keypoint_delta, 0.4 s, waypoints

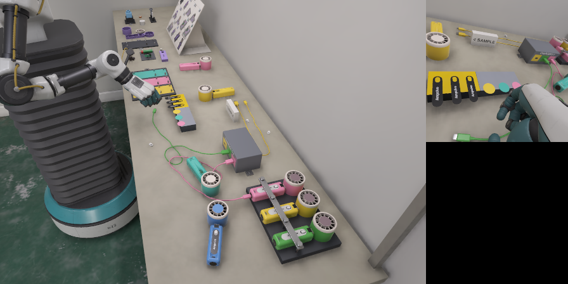R -243 660 986, 9 97 23, 93 0 -36, 11, tips 17 29 107, 18 65 108, 6 44 74, -10 40 66, -21 39 60. Base. Camera 729, 1 66 75, 100 -1 0

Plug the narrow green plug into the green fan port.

R508552531489500497484500511t500500500i500500500m500500499r500500499l500500499 B500500500
